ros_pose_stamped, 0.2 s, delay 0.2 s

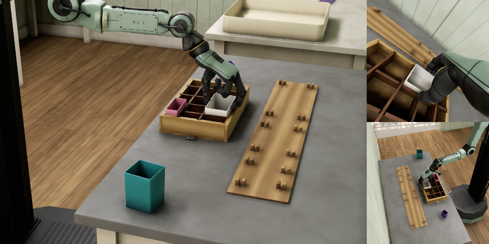R 638 33 72, 0 0 -100, 100 -10 0, 65, tips 19 13 149, 31 97 150, 8 98 150, -14 51 67. Base. Camera 838 -1557 748, -18 89 -42, 98 20 2
pose: {position: {x: 0.6380, y: 0.0332, z: 0.0719}, orientation: {x: -0.741, y: -0.671, z: 0.001, w: 0.001}}
gripper: {position: 0.0650}
thumb: {thumb_x: 0.0192, thumb_y: 0.0134, thumb_z: 0.1488}
index: {index_x: 0.0311, index_y: 0.0974, index_z: 0.1500}
middle: {middle_x: 0.0078, middle_y: 0.0975, middle_z: 0.1505}
ring: {ring_x: -0.0136, ring_y: 0.0513, ring_z: 0.0674}
base: {forward: 0.0000, left: 0.0000, turn_left: 0.000}

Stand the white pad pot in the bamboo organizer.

pose: {position: {x: 0.6374, y: 0.0336, z: 0.0699}, orientation: {x: -0.741, y: -0.671, z: 0.000, w: 0.000}}
gripper: {position: 0.0505}
thumb: {thumb_x: 0.0197, thumb_y: 0.0268, thumb_z: 0.1473}
index: {index_x: 0.0309, index_y: 0.0913, index_z: 0.1492}
middle: {middle_x: 0.0076, middle_y: 0.0909, middle_z: 0.1493}
ring: {ring_x: -0.0136, ring_y: 0.0514, ring_z: 0.0673}
base: {forward: -0.0002, left: 0.0000, turn_left: 0.000}
